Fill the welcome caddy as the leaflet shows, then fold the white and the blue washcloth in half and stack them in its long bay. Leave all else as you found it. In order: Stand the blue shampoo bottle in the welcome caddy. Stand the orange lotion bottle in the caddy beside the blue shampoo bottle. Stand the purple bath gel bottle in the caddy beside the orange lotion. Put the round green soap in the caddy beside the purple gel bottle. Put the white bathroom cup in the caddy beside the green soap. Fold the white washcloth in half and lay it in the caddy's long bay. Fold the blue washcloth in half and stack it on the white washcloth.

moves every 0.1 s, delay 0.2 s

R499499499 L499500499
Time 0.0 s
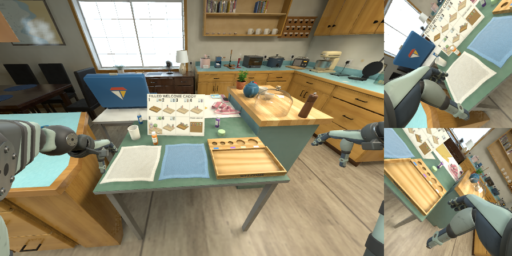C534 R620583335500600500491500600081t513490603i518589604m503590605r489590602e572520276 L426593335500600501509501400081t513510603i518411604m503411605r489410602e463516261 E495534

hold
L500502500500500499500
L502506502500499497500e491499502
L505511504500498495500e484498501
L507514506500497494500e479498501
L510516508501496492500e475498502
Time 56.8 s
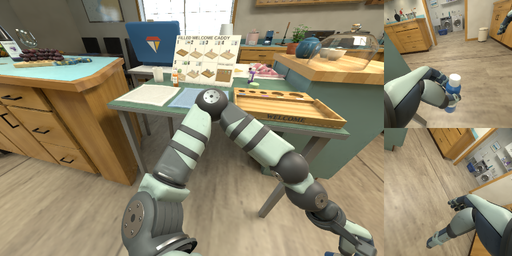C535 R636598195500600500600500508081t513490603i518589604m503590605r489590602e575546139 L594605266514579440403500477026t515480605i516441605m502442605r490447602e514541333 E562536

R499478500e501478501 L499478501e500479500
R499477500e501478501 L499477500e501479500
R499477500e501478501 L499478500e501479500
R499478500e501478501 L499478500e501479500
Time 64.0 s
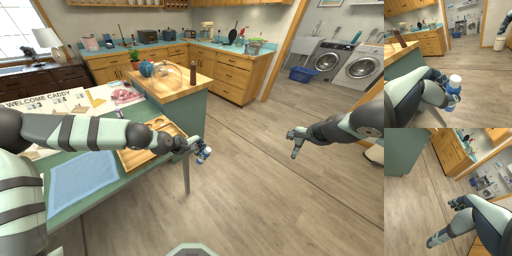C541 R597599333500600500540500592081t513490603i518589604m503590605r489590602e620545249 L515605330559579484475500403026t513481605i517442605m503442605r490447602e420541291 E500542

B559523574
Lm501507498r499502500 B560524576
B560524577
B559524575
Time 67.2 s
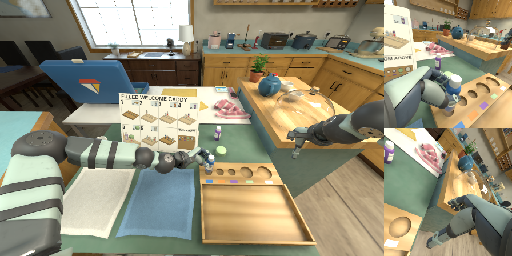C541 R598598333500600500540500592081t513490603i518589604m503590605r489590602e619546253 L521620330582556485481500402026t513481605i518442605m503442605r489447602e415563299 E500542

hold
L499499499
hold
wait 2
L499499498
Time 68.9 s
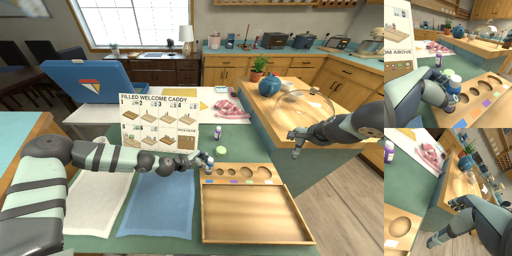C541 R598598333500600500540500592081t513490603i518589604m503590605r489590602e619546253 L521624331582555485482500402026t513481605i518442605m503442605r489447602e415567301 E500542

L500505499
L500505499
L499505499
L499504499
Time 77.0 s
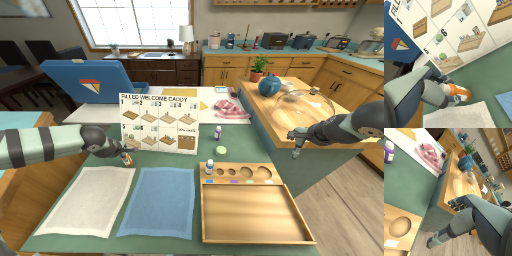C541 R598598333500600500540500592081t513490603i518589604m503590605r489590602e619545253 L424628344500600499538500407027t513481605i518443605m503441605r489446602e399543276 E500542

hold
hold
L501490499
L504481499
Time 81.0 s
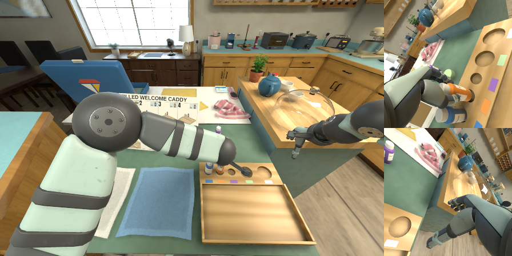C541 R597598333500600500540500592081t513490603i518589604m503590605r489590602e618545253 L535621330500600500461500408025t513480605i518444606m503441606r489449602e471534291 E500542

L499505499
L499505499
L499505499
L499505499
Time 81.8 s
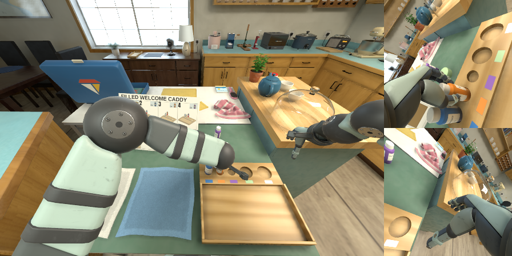C541 R597598333500600500540500592081t513490603i518589604m503590605r489590602e618545253 L535626330500600500461500408025t513480605i518444606m503441606r489449602e472537292 E500542

L499499499
hold
hold
hold
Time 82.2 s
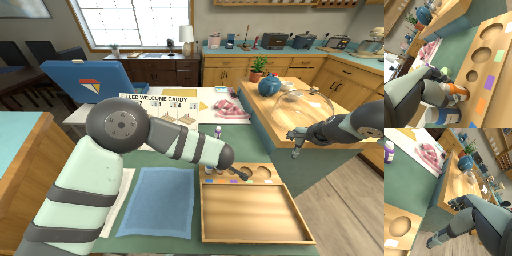C541 R597598333500600500540500592081t513490603i518589604m503590605r489590602e618545254 L535626330500600500461500408025t513480605i518444606m503442605r489449602e472537292 E500542

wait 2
Lt501484496i499508498m500507498
Lt500494499i500503499m500503499
Lt500501500i500499500m500499500
Lr500499500
Li500499500m500499500r500498500
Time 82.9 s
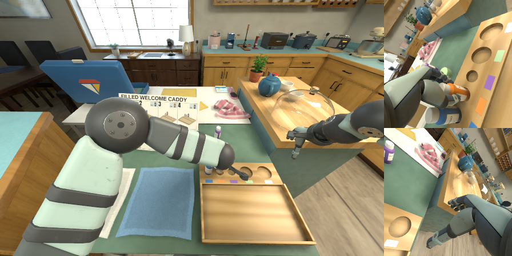C541 R597598333500600500540500592081t513490603i518589604m503590605r489590602e618545253 L535626330500600500461500408026t513481605i518443606m503441605r489449602e472537292 E500542

Lt500500499i500499500m500499500
Lt500502500i500497500m500497500r500497500
Lt500506500i500493500m500494500r500492500
Lt500509500i500491500m500492500r500486500
Lt500507500i499492500r500486500
Lr500491500
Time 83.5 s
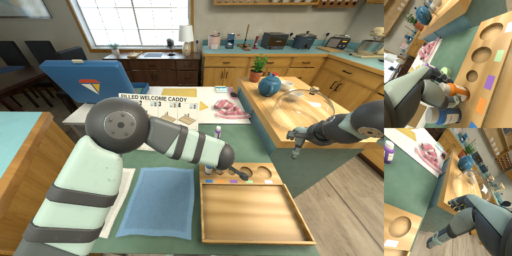C541 R597598333500600500540500592081t513490603i518589604m503590605r489590602e618545253 L535626330500600500461500408034t513484605i518439606m503437606r489444602e472537292 E500542

Lt500501500
hold
hold
hold
hold
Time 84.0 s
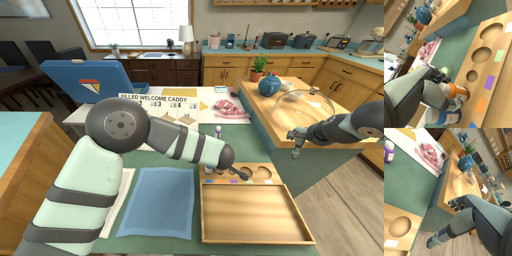C541 R597598333500600500540500592081t513490603i518589604m503590605r489590602e618545253 L535626330500600500461500408047t513491604i517431606m503431606r489431602e472537292 E500542

hold
L498499499
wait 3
R488501509500497500500t500503501i500497501m500497500r500497500 L499484499
R477504520500494500500t500506501i500494501m500493500r500493500 L498469499
R466507529500491499500t500509501i500491501m500490500r500491500 L495462499
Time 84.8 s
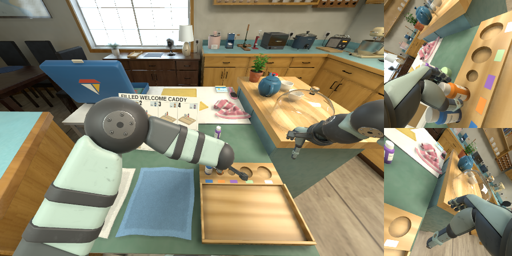C541 R597598333500600500540500592081t513490603i518589604m503590605r489590602e618545253 L535626330500600500461500408047t513491604i517431606m503431606r489431602e472537292 E500542

R461508534500490500500t500511500i500490500m500489500r500490500 L490465498500502500500
R458509537500489500500t500511500i500490500m500489500r500489500 L476472495500506500500
R458509537500489500500t500504500i500499500m500499500r500494500 L461480491500511500500
R457508537501490500500t501520499i500489500m500493499r500494500 L448488488500513500500
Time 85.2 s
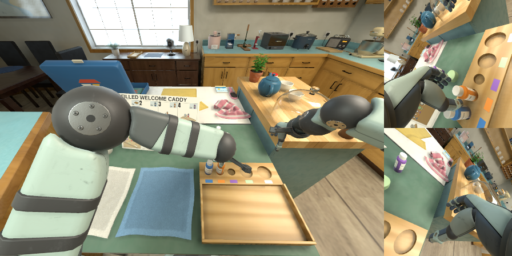C541 R585601344500600500529500596068t513499605i518579606m503580605r490580602e611539264 L534613329500600500460500408047t513491604i517431606m503431606r489431602e467530288 E500542

R458508537501490500500t500503500i500498500m500498500r500499500 L443493486500515499500
R458508537501489500500t500501500i500497500m500495500r500497500 L442497486499515500500e428504495
R459509537500489500500i500501500 L444500486499515500500
R459509537500490501500 L446501486499514500500
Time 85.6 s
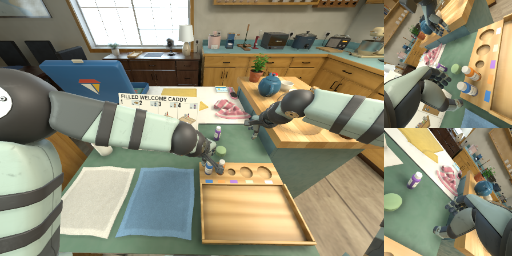C541 R568605360500600500515500599045t513513605i518570606m503572605r490573602e598537279 L515607325500600501445501417047t513491604i517431606m503431606r489431602e443524285 E500542

R459509537501490501500 L450499487500513500500
R461508535501490500500 L461499490500510500500
R465507532501490500500 L473499493500507500500
R474505524501492500500 L487499496
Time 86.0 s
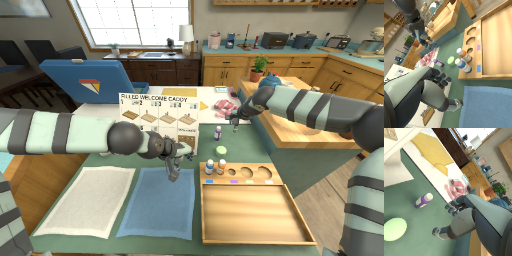C541 R551610376500600499500501600050t513508605i518571606m503571605r490571602e584540292 L493607320501600500429501429047t513491604i517431606m503431606r489431602e416529279 E500542

R483504516501495501500
R493501507
R499500502
R500499499500500500500
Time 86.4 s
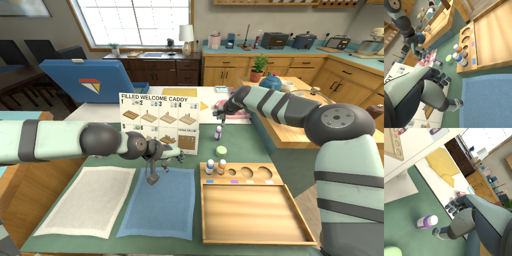C541 R540612386500600500488500599050t513508605i518571606m503571605r490571602e572545300 L486607318501600500425501434047t513491604i517431606m503431606r489431602e408532275 E500542

hold
hold
hold
hold
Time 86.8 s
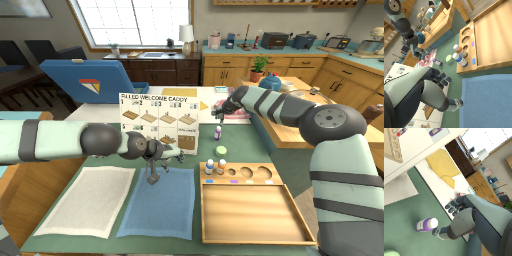C541 R539612387500600500488500599050t513508605i518571606m503571605r490571602e571545300 L486607318501600500425501434047t513491604i517431606m503431606r489431602e408532275 E500542

R502499498 L501500499
hold
hold
hold
R500512498
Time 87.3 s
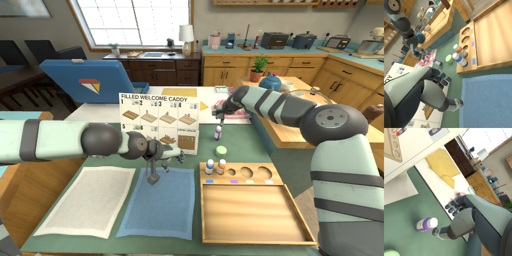C541 R539612387500600500488500599050t513508605i518571606m503571605r490571602e571545300 L486607318501600500425501434047t513491604i517431606m503431606r489431602e408532275 E500542

R500525497e504515507
R500535497e504520509
R500534498e502520509
R500528499
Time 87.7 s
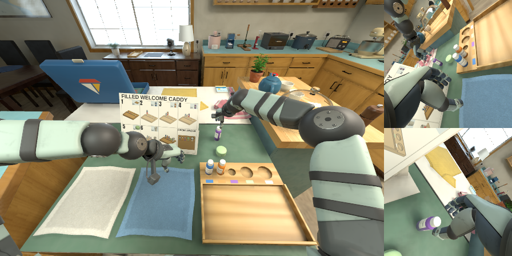C541 R539617387500600500488500599050t513508605i518571606m503571605r490571602e572548301 L486607318501600500425501434047t513491604i517431606m503431606r489431602e408532275 E500542

R500518499 L501499499
R500509499
hold
R500499499
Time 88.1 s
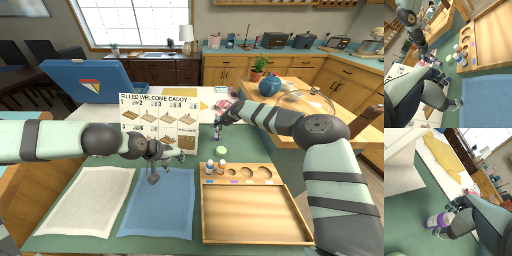C541 R539629387500600500488500599050t513508605i518571606m503571605r490571602e573554303 L486607318501600500425501434047t513491604i517431606m503431606r489431602e408532275 E500542

Rt500501500m500498500r500498500
Rt500505500i500496500m500495500r500495500
Rt500508500i500493500m500492500r500492500
Rt500511500i500490500m500490500r500490500
Rt500511500i500489500m500489500r500489500
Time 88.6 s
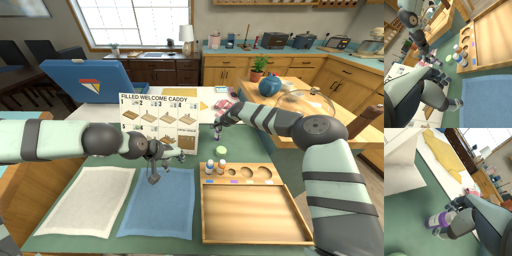C541 R539630387500600500488500599048t513509605i518570606m503569605r490569602e573554304 L486607318501600500425501434047t513491604i517431606m503431606r489431602e409532275 E500542

Rt500511500i500488500m500489500r500489500
Rt500501500i500494500m500500499r500495500
Rt500502499i500496499m500499499r500496500
Rt500511497i500496498m500496498r500496500
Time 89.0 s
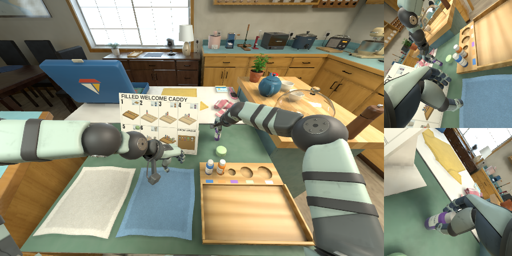C541 R539630387500600500488500599027t513519605i518558606m503559606r490556602e573554304 L486607318501600500425501434047t513491604i517431606m503431606r489431602e409532275 E500542

Rt501518495i500492497m500493498
hold
hold
Rr500498499
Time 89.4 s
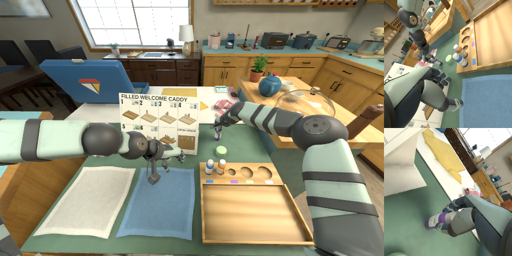C541 R539630387500600500488500599025t513520605i518556605m503559605r490551603e573554304 L486607318501600500425501434047t513491604i517431606m503431606r489431602e409532275 E500542

hold
hold
hold
R500487497
R501475493
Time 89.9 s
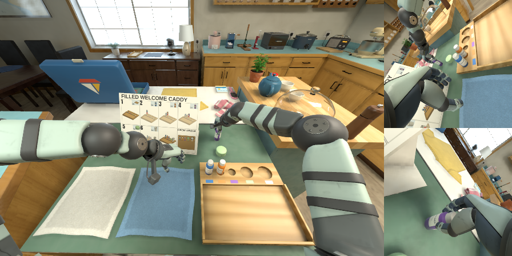C541 R539630387500600500488500599025t513520604i518556605m503559605r489551602e573554304 L486607318501600500425501434047t513491605i517431606m503431606r489431602e409532275 E500542

R504468481
R507470467500500499500i499492498m501493498
R510473456t500518495i499491498m501492498r500498499
R512478451t501520494i499490497
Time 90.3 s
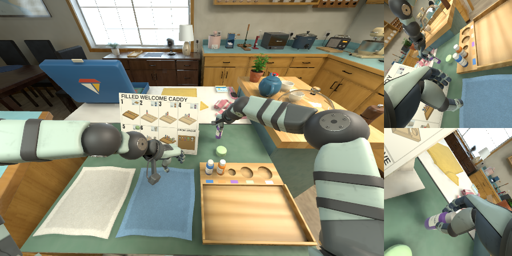C541 R540621382500600500488500599025t513520604i518556605m503559605r489551602e576549300 L486607318501600500425501434047t513491604i517431606m503431606r489431602e409532275 E500542

R514485449i499489497
R515491448e534491472
R515497447e534497472
R515501447
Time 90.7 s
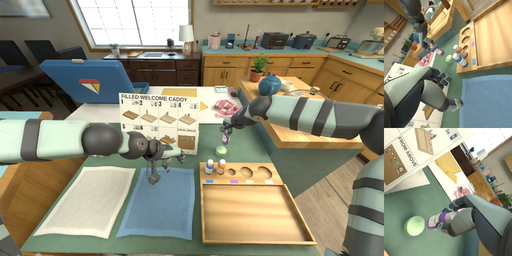C541 R545613362500600500488500599024t513521604i518556605m504559606r489550602e588539289 L486607318501600500425501434047t513491604i517431606m503431606r489431602e408532275 E500542

R512506448
R508509452500499499500
R500514461
R495518471
